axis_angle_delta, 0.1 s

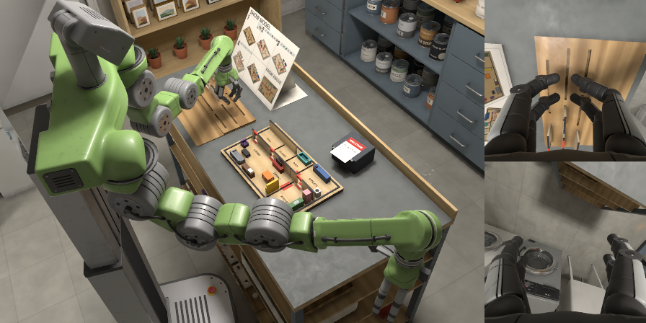R 624 -465 298, 0 0 -100, 76 64 0, 126, tips 18 -74 147, 18 74 147, -18 74 147, -18 -74 147. L 404 602 113, 0 -1 -100, -96 -28 0, 16, tips 18 16 146, 18 -16 146, -18 -16 146, -18 16 147. Base. Camera 244 -926 1353, 8 68 -73, 97 -21 -10

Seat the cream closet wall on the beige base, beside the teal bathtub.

right position: 0.0 0.0 0.0
left position: -1.7 5.2 0.0; rotation: 0.54 0.00 -0.84 1.1; gripper: 1.6; thumb: 0.0 -0.1 0.0; index: 0.0 0.0 0.0; middle: 0.0 0.0 0.0; ring: 0.0 0.0 0.0
base: 0.0 0.0 0.0
